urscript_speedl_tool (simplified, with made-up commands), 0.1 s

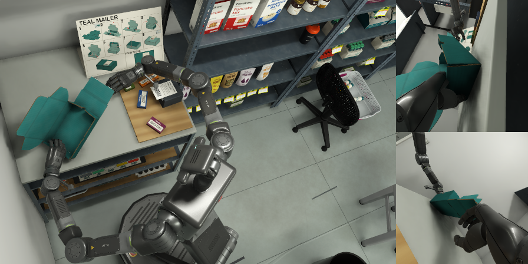R -41 1664 960, -65 67 -36, -39 -70 -60, 26, tips 15 26 124, 21 67 125, 4 67 125, -13 68 122, -28 70 109. L -278 1742 679, -44 64 64, -46 45 -76, 3, tips 12 -51 123, 21 -69 124, 4 -69 125, -12 -69 121, -27 -68 109. Base. Camera 2620, 20 88 42, 98 -22 0

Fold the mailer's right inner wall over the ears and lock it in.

right: speedl(in_tool([0.002, 0.002, 0.003, -0.01, 0.02, -0.03]), a=5)
right: rq_move(186)
right: set_thumb([0.000, 0.000, 0.000])
right: set_index([0.000, 0.000, 0.000])
right: set_middle([0.000, 0.000, 0.000])
right: set_ring([0.000, 0.000, 0.000])
right: set_little([0.000, 0.000, 0.000])
left: speedl(in_tool([0.000, 0.000, 0.000, 0.00, 0.00, 0.00]), a=5)
left: rq_move(254)
left: set_thumb([0.000, 0.000, 0.000])
left: set_index([0.000, 0.000, 0.000])
left: set_middle([0.000, 0.000, 0.000])
left: set_ring([0.000, 0.000, 0.000])
left: set_little([0.000, 0.000, 0.000])
set_base([0.000, 0.000, 0.00])
